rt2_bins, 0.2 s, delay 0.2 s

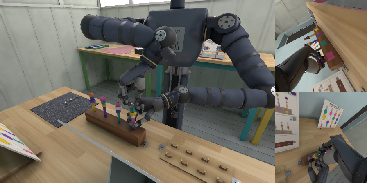R 525 -5 150, 5 4 -100, 56 -83 0, 3, tips 15 38 125, 24 54 126, 6 57 125, -10 43 56, -22 42 51. L 532 -4 65, 96 -11 -26, 11 99 0, 0, tips 14 -40 123, 24 -54 126, 7 -50 124, -10 -43 56, -22 -42 51. Base. Camera 885 204 407, -79 -41 -46, -45 89 -3

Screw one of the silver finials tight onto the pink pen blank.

0 128 128 128 131 132 46 255 128 128 128 128 128 128 128 128 128 128 128 128 128 128 128 128 128 128 128 128 128 255 128 128 128 128 128 128 128 128 128 128 128 128 128 128 128 128 128 128
